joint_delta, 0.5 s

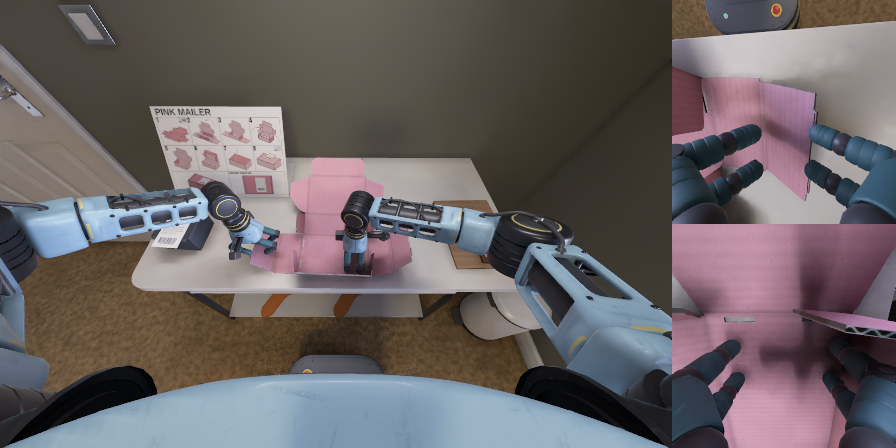R joints 62 22 -91 86 65 -77 -110, 442 -50 16, 0 0 -100, -100 4 0, 84, tips 19 -49 131, 19 51 131, -19 48 130, -19 -50 131. L joints 82 54 -111 101 86 -58 -46, 445 224 46, 0 -14 -99, 5 99 -14, 37, tips 19 28 112, 19 -26 111, -19 -26 110, -19 27 111. Torso joints 699. Base. Head 0 55. Camera 122 3 638, 57 0 -82, 0 -100 0

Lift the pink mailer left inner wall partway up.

R494495497489498507499497t500501500i500498501m500500500r500501500 L517531523525531479479498t500499498i500500500m500499500r500500500 T499 B500500500 E499500
